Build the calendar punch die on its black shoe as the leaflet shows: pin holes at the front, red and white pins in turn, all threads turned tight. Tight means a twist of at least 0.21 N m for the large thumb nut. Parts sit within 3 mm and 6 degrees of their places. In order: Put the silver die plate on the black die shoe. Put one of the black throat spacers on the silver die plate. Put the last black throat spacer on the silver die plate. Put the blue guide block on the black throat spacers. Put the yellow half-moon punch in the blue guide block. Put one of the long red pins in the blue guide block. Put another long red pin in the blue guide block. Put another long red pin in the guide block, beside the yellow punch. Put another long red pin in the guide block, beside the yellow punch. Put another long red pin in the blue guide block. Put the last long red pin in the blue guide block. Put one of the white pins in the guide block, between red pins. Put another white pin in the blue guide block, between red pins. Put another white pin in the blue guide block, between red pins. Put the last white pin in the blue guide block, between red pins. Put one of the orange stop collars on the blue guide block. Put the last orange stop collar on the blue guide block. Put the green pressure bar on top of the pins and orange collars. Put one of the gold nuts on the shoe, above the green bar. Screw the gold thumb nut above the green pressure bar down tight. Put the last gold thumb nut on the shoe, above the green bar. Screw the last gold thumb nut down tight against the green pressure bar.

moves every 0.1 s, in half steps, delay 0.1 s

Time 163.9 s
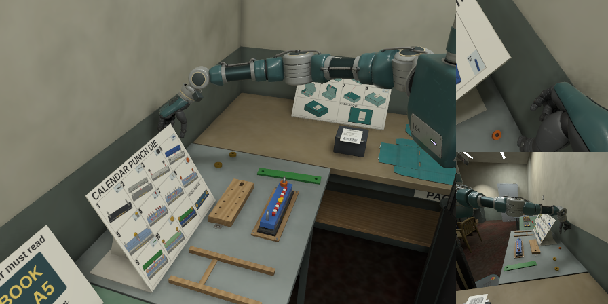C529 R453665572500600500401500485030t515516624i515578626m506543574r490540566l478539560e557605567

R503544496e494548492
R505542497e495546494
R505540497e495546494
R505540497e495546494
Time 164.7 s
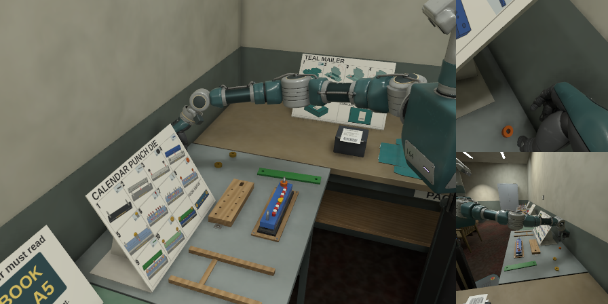C529 R453684572500600500401500485030t515516624i515578626m506543574r490540566l478539560e557624567

R505544497e497550493
R505540497e497546493
R505536496e497542493
R505534497e495540494
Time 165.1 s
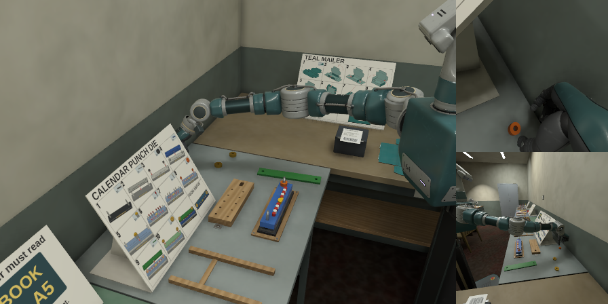C529 R453694572500600500401500485030t515516624i515578626m506543574r490540566l478539560e557633567

R505528497e496536495
R504516498e496528497
hold
hold
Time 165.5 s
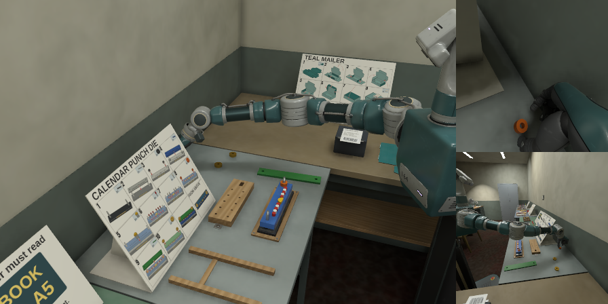C529 R453699572500600500401500485030t515516624i515578626m506543574r490540566l478539560e557639567

hold
hold
hold
R509508496t500505500i500495500
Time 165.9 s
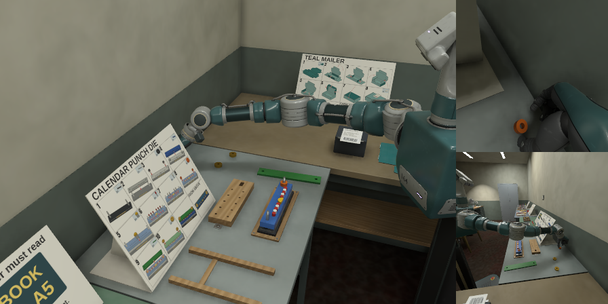C529 R453699572500600500401500485030t515516624i515578626m506543574r490540566l478539560e557638567

R514516493
R511518495t500505500i500495500
R505516497t500504500i500494500
R503512496t500504500i500494500
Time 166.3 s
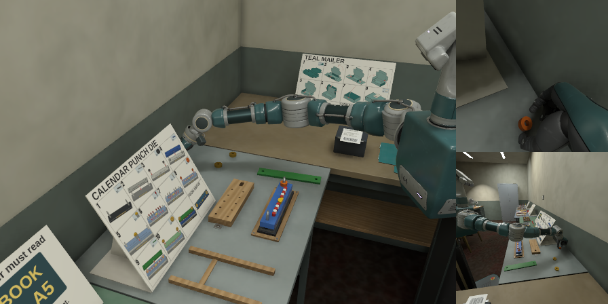C529 R454702572500600500401500485022t515521624i515573626m506543574r490540566l478539560e558640568

R505508496t500504500i500494500
Rt500504500i500494500
Rt500504500i500494500
Rt500505500i500493500
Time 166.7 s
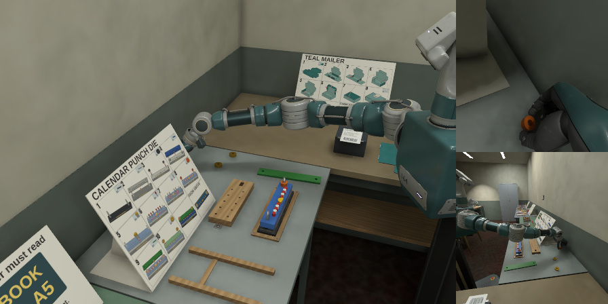C529 R454704571500600500401500485014t515525625i515566626m506543574r490540566l478539560e558641568

Rt500505500i501493500
Rt500502500
Rt500504499i501493498r500500499
R504502498t500509497i501490496m500500497r500500497l501501498
